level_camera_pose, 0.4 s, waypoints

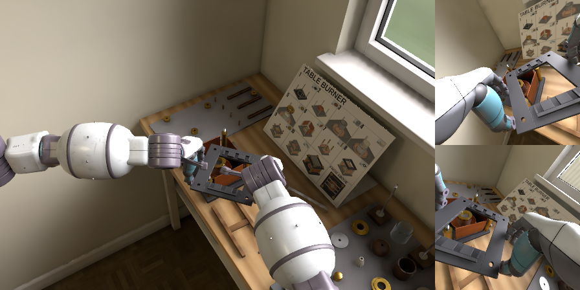R 130 942 663, -3 100 4, 44 -2 90, 58, tips 22 19 153, 34 98 154, 9 97 155. L -74 944 735, 6 100 1, -22 2 -97, 58, tips 21 -18 153, 30 -97 154, 6 -97 155. Base. Camera 1100, 0 75 66, 100 0 0
R533736416497600504544498590058t500500500i500500500m500500500 L481736434506600501478502403058t500500500i500500500m500500500 B500500500

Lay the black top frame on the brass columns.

R531735427495600504528497596059t508498501i502499500 L481735435506600502494502400058t511499501i502499501m500500499
